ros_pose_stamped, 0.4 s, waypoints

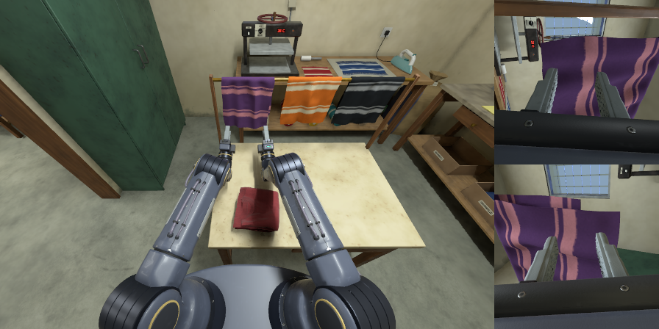R 772 -89 1001, 91 7 41, 41 0 -91, 42. L 772 95 1000, 91 -8 40, -41 0 91, 43. Base. Head 0 50. Camera 52 0 1599, 64 0 -77, 0 -100 0
right_pose: {position: {x: 0.7716, y: -0.0894, z: 1.0013}, orientation: {x: -0.405, y: 0.365, z: -0.579, w: 0.607}}
right_gripper: {position: 0.0424}
left_pose: {position: {x: 0.7718, y: 0.0951, z: 1.0000}, orientation: {x: 0.407, y: 0.363, z: 0.577, w: 0.608}}
left_gripper: {position: 0.0425}
base: {forward: 0.0000, left: 0.0000, turn_left: 0.000}
head: {pan: 0.000, tilt: 0.872}

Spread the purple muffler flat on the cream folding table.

right_pose: {position: {x: 0.7820, y: -0.0883, z: 0.9889}, orientation: {x: -0.402, y: 0.362, z: -0.580, w: 0.609}}
left_pose: {position: {x: 0.7812, y: 0.0955, z: 0.9899}, orientation: {x: 0.405, y: 0.360, z: 0.579, w: 0.609}}
base: {forward: 0.0000, left: 0.0001, turn_left: 0.000}
head: {pan: 0.002, tilt: 0.871}
